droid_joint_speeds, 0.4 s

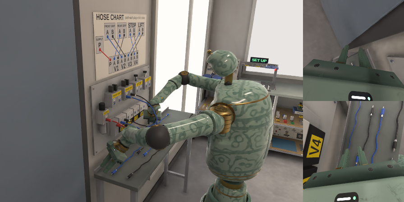R joints 111 5 -123 84 -133 106 -67, 559 -125 103, 28 -53 -80, -92 -38 -7, 24. L joints 101 61 -115 105 -161 82 -85, 564 417 75, 48 40 -78, 79 -58 19, 30. Torso joints 281. Base. Camera -47 1267 773, 38 -87 -32, -91 -41 3

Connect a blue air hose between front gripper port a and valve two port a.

[-0.35, -0.50, -0.10, -0.80, 0.10, 0.23, 0.13, 0.78, 0.00, -0.65, -0.22, -0.09, -0.05, 0.67, 0.48, 0.72, 0.001, 0.000, 0.000, 0.000]
